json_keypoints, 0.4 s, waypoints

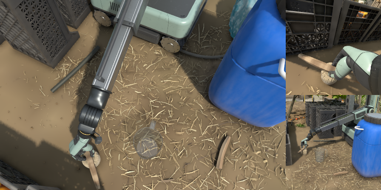R 133 -929 88, 34 -13 -93, -63 -76 -12, 10, tips 16 29 124, 15 64 125, 7 45 63, -11 43 56. Camera 407 -966 1040, -18 38 -91, 90 44 0
{"arm": {"points": [92.7, -913.7, 200.0, 142.9, -917.8, 90.1, 123.9, -940.7, 86.3], "thumb": [15.6, 29.4, 124.2], "index": [15.3, 63.9, 125.3], "middle": [6.6, 45.0, 62.7], "ring": [-10.7, 42.8, 56.1]}}

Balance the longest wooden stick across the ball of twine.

{"arm": {"points": [92.9, -913.7, 200.0, 147.4, -912.6, 90.9, 119.8, -945.9, 85.5], "thumb": [15.5, 18.4, 124.2], "index": [15.2, 75.1, 125.4], "middle": [6.6, 43.0, 67.7], "ring": [-9.7, 40.8, 62.1]}}
